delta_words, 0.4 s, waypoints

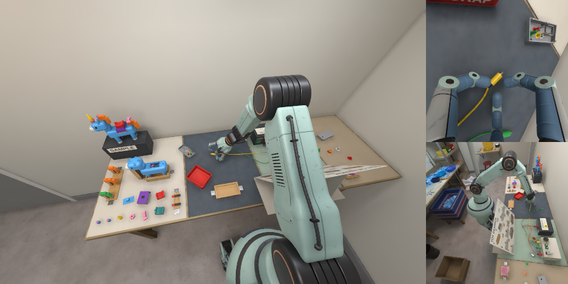R 12 722 493, -50 86 11, -24 -26 94, 25, tips 0 -21 133, 17 10 133, -18 10 133. Base. Camera 748, 0 78 62, 100 0 0

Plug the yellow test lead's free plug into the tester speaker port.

R right 3 down 26 away 1 ccw 4 open 1t500500500i500500500m500500500 B500500500
